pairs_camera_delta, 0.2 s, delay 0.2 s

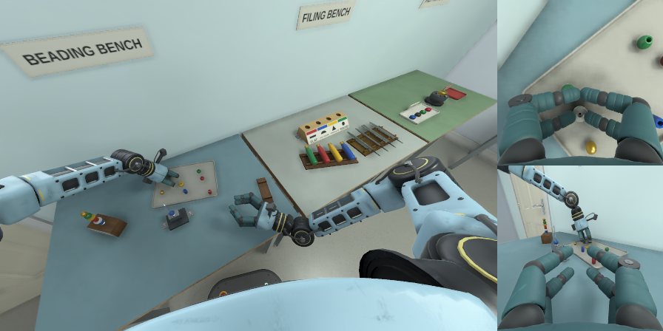R -42 133 552, -93 -30 22, 37 -73 57, 18, tips 19 -17 132, 19 17 131, -19 17 131, -19 -17 131. L -339 53 721, 16 30 94, 90 34 -26, 0, tips 19 7 109, 19 -7 108, -19 -13 110, -19 13 110. Base. Camera 617, 0 -61 -79

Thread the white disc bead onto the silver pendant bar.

R: position x=+0 y=+0 z=+0 grip=+1 thumb thumb_x=+0 thumb_y=-1 thumb_z=+0 index index_x=+0 index_y=+0 index_z=+0 middle middle_x=+0 middle_y=+0 middle_z=+0 ring ring_x=+0 ring_y=+0 ring_z=+0 | L: position x=+4 y=-19 z=-38 rotation rx=-0.1 ry=-0.9 rz=-1.3 thumb thumb_x=+0 thumb_y=+0 thumb_z=-1 index index_x=+0 index_y=+2 index_z=-2 middle middle_x=+0 middle_y=+4 middle_z=-3 ring ring_x=+0 ring_y=-4 ring_z=-3 | base forward=+0 left=+0 turn_left=+0.0
